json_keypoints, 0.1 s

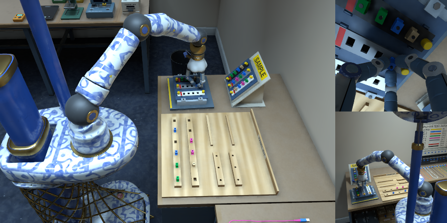R 493 385 69, 3 0 -100, 100 6 3, 12, tips 0 -11 147, 13 7 147, -13 7 147. Base. Camera 349 -694 962, 0 70 -71, 100 -1 -1
{"arm": {"points": [488.8, 384.7, 188.6, 477.0, 384.2, 68.1, 508.6, 386.2, 69.2], "thumb": [0.0, -11.1, 146.8], "index": [13.4, 7.4, 146.9], "middle": [-13.4, 7.2, 147.3]}, "base": [0.0, 0.0, 0.000]}

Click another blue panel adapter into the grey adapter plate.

{"arm": {"points": [488.3, 383.7, 198.3, 475.1, 383.0, 77.8, 509.5, 385.2, 78.9], "thumb": [0.0, -13.1, 145.8], "index": [15.4, 8.4, 145.9], "middle": [-13.7, 8.0, 147.1]}, "base": [0.1, -0.2, 0.000]}
